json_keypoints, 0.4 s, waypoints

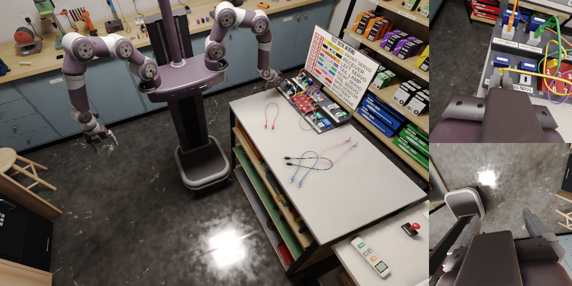R 236 -501 120, 0 0 -100, 0 -100 0, 94. L 127 597 52, -3 73 -69, 100 4 -1, 8. Base. Camera 1115 -183 978, -61 17 -78, 36 93 -8
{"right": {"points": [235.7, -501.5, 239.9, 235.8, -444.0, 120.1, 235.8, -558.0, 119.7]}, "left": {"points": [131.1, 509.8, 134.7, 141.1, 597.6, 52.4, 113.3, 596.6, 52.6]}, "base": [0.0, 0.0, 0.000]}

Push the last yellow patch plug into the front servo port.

{"right": {"points": [236.7, -499.7, 240.8, 236.6, -442.5, 120.9, 236.6, -556.5, 120.7]}, "left": {"points": [128.2, 513.9, 127.8, 140.1, 599.9, 44.3, 120.2, 600.3, 44.3]}}
